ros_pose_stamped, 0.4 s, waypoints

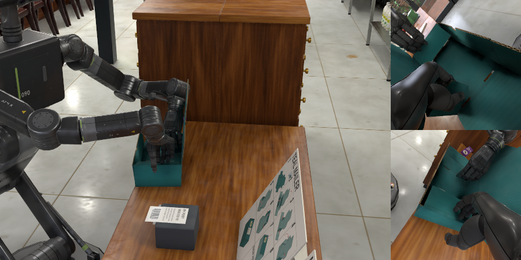R 520 90 93, 4 -4 -100, -37 93 -5, 44, tips 15 17 124, 21 83 126, 4 71 119, -13 85 121, -28 89 109. L 421 305 35, 8 1 -100, -27 96 -1, 0, tips 20 -40 123, 21 -54 127, 5 -46 121, -12 -44 120, -26 -50 109. Base. Camera 1431 -1106 929, -48 76 -43, 85 53 0
right_pose: {position: {x: 0.5199, y: 0.0900, z: 0.0929}, orientation: {x: -0.190, y: 0.982, z: -0.023, w: 0.014}}
right_gripper: {position: 0.0442}
right_thumb: {thumb_x: 0.0155, thumb_y: 0.0173, thumb_z: 0.1244}
right_index: {index_x: 0.0205, index_y: 0.0825, index_z: 0.1256}
right_middle: {middle_x: 0.0036, middle_y: 0.0705, middle_z: 0.1188}
right_ring: {ring_x: -0.0125, ring_y: 0.0854, ring_z: 0.1215}
right_little: {little_x: -0.0279, little_y: 0.0886, little_z: 0.1094}
left_pose: {position: {x: 0.4212, y: 0.3052, z: 0.0351}, orientation: {x: -0.137, y: 0.990, z: 0.002, w: 0.040}}
left_gripper: {position: 0.0000}
left_thumb: {thumb_x: 0.0202, thumb_y: -0.0396, thumb_z: 0.1235}
left_index: {index_x: 0.0214, index_y: -0.0536, index_z: 0.1266}
left_middle: {middle_x: 0.0046, middle_y: -0.0457, middle_z: 0.1207}
left_ring: {ring_x: -0.0115, ring_y: -0.0441, ring_z: 0.1195}
left_little: {little_x: -0.0261, little_y: -0.0502, little_z: 0.1093}
base: {forward: 0.0000, left: 0.0000, turn_left: 0.000}

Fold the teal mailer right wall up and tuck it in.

right_pose: {position: {x: 0.5193, y: 0.0894, z: 0.0726}, orientation: {x: -0.279, y: 0.960, z: 0.022, w: -0.005}}
right_gripper: {position: 0.0570}
right_thumb: {thumb_x: 0.0146, thumb_y: 0.0123, thumb_z: 0.1246}
right_index: {index_x: 0.0216, index_y: 0.0805, index_z: 0.1252}
right_middle: {middle_x: 0.0044, middle_y: 0.0885, middle_z: 0.1282}
right_ring: {ring_x: -0.0128, ring_y: 0.0817, ring_z: 0.1214}
right_little: {little_x: -0.0279, little_y: 0.0851, little_z: 0.1093}
left_pose: {position: {x: 0.4227, y: 0.3026, z: 0.0324}, orientation: {x: -0.136, y: 0.990, z: -0.001, w: 0.037}}
left_thumb: {thumb_x: 0.0151, thumb_y: -0.0715, thumb_z: 0.1062}
left_index: {index_x: 0.0188, index_y: -0.0313, index_z: 0.1165}
left_middle: {middle_x: 0.0044, middle_y: -0.0432, middle_z: 0.1199}
left_ring: {ring_x: -0.0115, ring_y: -0.0439, ring_z: 0.1194}
left_little: {little_x: -0.0327, little_y: -0.0498, little_z: 0.1091}
base: {forward: 0.0000, left: -0.0001, turn_left: 0.000}
